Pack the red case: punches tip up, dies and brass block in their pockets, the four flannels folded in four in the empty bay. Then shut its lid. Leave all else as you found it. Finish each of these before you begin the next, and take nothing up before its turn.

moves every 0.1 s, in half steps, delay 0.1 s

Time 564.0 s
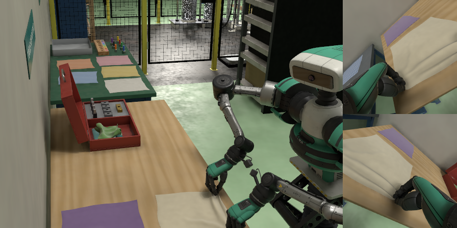C524 R548735583500600500402499480000t516541625i526549625m506549625r490541557l478541551e559657668 L559734524499600500597501525000t515461625i522451625m507451624r490457556l478458551e637675464

Rr500501499
Rr500502499
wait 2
R500484500 L500486498
R498462500502498498500 L498466498
R494434499502496500500 L496436499
R492416500500496500500 L495416503
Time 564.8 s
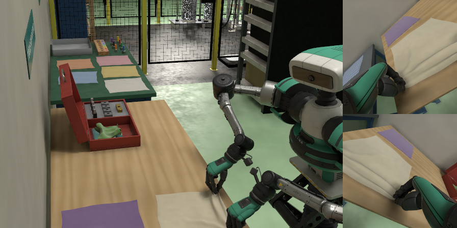C524 R548731583500600500402500480000t516541625i526549625m506549625r490543556l478542551e560656669 L559731524500600500597500525000t515461625i522452625m508451624r490457556l478458551e637674464

R487406503500496500500 L492406508
R484406507500494498500 L490408510e474468504
R482408508 L487408511
R482408508500496500500 L488406509
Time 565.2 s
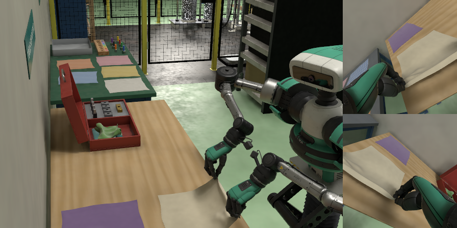C524 R545714583500600500403500477000t516541625i526549625m506549625r490543556l478542551e562648673 L557714525500600500597500525000t514461625i522452625m508451624r490457556l478458551e635668463

R484408507500496500500 L490408510500498498500
R486406507500496500500 L490408510
R488406508e518464512 L491406510
R490406508e517462508 L492406508e471462510
